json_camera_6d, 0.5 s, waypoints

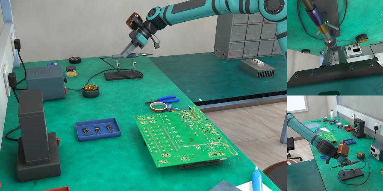R -89 -191 1521, -69 71 13, 26 41 -88, 18. Camera 582, 1 -91 -42
{"arm": {"position": [-0.089, -0.191, 1.521], "rotation": [0.677, 0.570, 0.466, 0.258, 0.410, -0.875], "gripper": 0.018}}

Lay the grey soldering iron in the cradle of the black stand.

{"arm": {"position": [-0.088, -0.194, 1.526], "rotation": [0.679, 0.572, 0.460, 0.250, 0.409, -0.878], "gripper": 0.000}}
